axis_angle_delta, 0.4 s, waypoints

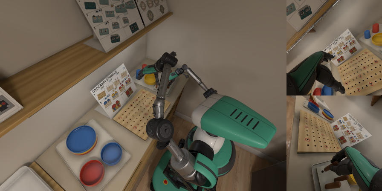R 474 -425 991, 9 11 -99, 63 77 15, 7, tips 16 38 125, 21 60 126, 2 62 126, -10 40 66, -21 39 59. L 485 -59 1326, 0 0 -100, -100 0 0, 96, tips 15 12 123, 21 -106 124, 4 -106 125, -13 -107 122, -28 -104 102. Base. Camera 190 495 1895, 34 -56 -75, -83 -55 4

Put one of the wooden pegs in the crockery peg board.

right position: 4.9 13.8 1.7; rotation: 0.19 -0.07 -0.98 2.6; gripper: 0.0; thumb: -0.1 1.7 -0.6; index: -0.1 -0.7 -0.2; middle: 0.2 -0.9 -0.4; ring: 0.0 0.0 0.0; little: 0.0 0.0 0.0
left position: 0.0 0.0 0.0
base: 0.0 0.0 0.0
